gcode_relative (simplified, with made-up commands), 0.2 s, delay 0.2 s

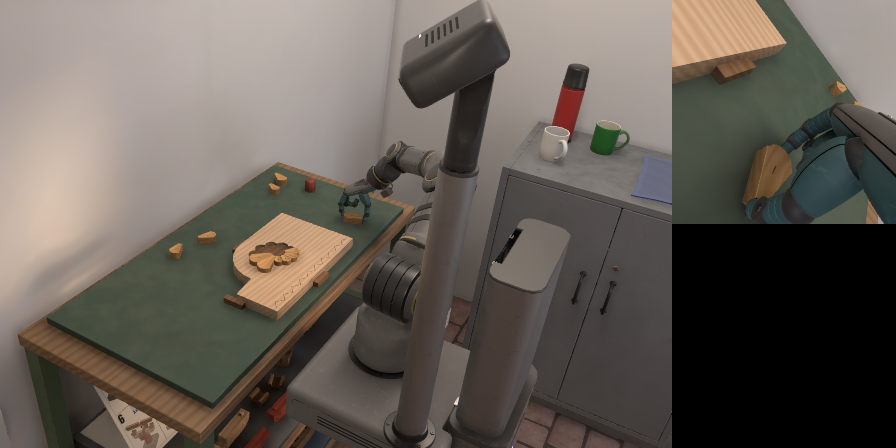R 365 -437 39, 0 0 -100, 99 17 0, 31, tips 13 8 105, 13 68 105, 5 37 59. Base. Camera -278 924 948, 38 -76 -53, -87 -49 7

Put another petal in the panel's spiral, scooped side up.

G91 G1 X0.2 Y0.3 Z11.1 A0.0 B0.0 C0.0 S16.5
M100 (thumb) -0.1 -1.8 -0.1
M100 (index) -0.4 1.1 0.1
M100 (middle) 0.0 0.0 -1.1
